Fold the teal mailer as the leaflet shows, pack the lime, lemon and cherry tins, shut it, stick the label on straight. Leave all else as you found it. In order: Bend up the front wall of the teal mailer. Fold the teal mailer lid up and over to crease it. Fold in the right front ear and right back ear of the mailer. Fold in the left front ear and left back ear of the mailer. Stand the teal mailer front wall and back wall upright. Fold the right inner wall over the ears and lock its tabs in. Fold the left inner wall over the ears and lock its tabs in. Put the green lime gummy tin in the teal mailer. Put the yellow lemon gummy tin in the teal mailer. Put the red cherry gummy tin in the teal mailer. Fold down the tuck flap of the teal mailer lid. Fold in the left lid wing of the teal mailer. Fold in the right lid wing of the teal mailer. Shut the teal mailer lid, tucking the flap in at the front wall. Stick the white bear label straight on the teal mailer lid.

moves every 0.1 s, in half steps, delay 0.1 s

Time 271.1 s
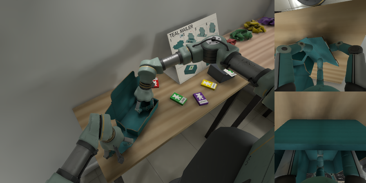C548 R499673372486597479547488413002t500491632i508503631m491505633e576596391 L474666324512597520448523418045t500531633i526485633m474485633e446610246

Ri516502508 L516468526
L518472527
Ri516503508 L520476530
Rt500494505 L519482529
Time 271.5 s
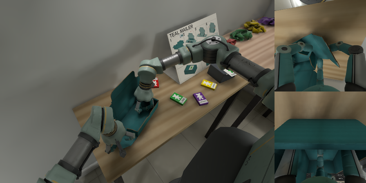C548 R499673372486597479547488413003t500491632i508503632m491505633e575596391 L476662328512597520448523417045t500531633i526485633m474485633e446607250

Ri516504508 L519486529
Ri516504509 L510488513
Ri516505509 L495488489
L477492461501500499500
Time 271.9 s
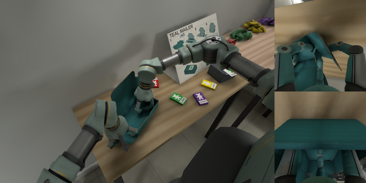C548 R499673372486597479547488413003t500491632i509503632m491505633e575596391 L478659331512597519448523417045t500531632i526485633m474485633e447606254

Rt500493505 L464500441506500495500
Ri515506509 L460516434512500492500t500498500
L464534438517500489500
Ri515507510 L473538454517500489500t500499500
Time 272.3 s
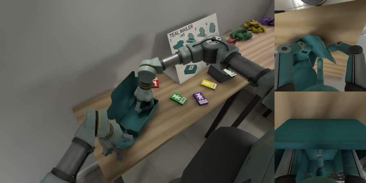C548 R499673372486597479547488413004t500490632i509503632m491505633e575596391 L473660323514596523449527418044t500529632i526485633m474485633e445607245

L484528474t500501500
Ri515508510
hold
Ri514509510
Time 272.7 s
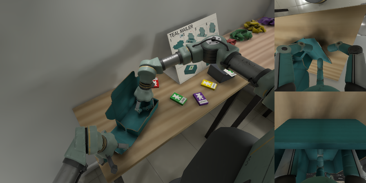C548 R499673372486597479547488413004t500490632i509503632m491505633e575596391 L470664319518594529450534420044t500530632i526485633m474485633e445612233

Rt500493505
Ri514509511
Ri514510511
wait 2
Ri514511511
L503498503
Ri514512511
Rt500492505
hold
Ri514513512
hold
